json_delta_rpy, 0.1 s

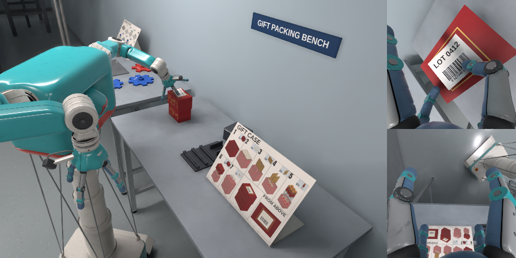R 337 -397 387, -1 1 -100, 0 100 1, 126, tips 0 -73 123, 72 0 123, 0 72 123, -72 0 123. L 296 600 177, 34 42 -84, 64 -76 -11, 55, tips 0 31 121, 95 0 109, 0 -38 122, -95 0 110. Base. Camera 672 -862 916, -14 82 -56, 98 20 4

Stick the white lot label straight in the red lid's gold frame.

{"left": {"position": {"x": -0.9, "y": 1.3, "z": 0.2}, "rotation": {"roll": -0.1, "pitch": -0.3, "yaw": 0.0}, "grip": 0.51, "middle": {"middle_x": 0.0, "middle_y": 4.7, "middle_z": 0.3}}}
